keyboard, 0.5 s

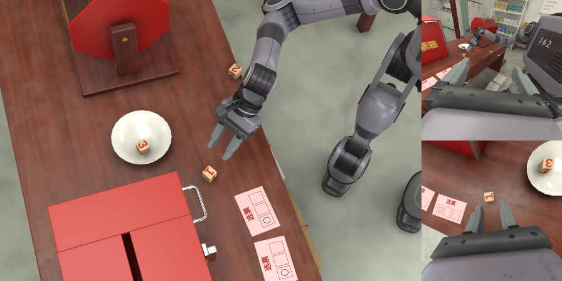R 85 1378 642, -38 82 -43, -75 0 66, 36. L 620 1160 436, -73 13 67, 68 5 74, 94. Camera 2222, 4 90 43, 100 -4 0

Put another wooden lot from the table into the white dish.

R> a1 f11 s9 z22
